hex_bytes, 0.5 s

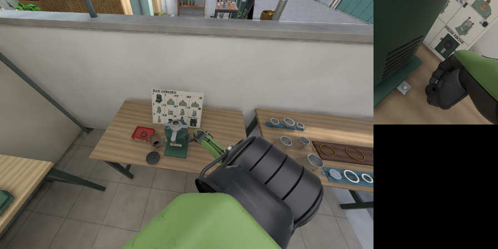R 75 846 488, 0 100 0, -7 0 100, 20, tips 15 29 124, 24 64 126, 7 63 125, -10 41 58. Base. Head -40 53. Camera 893, 0 80 60, 100 0 0

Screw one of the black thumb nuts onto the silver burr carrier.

90D81A2B07F78069AFF59800800800800800800800800800800800800800800800800800
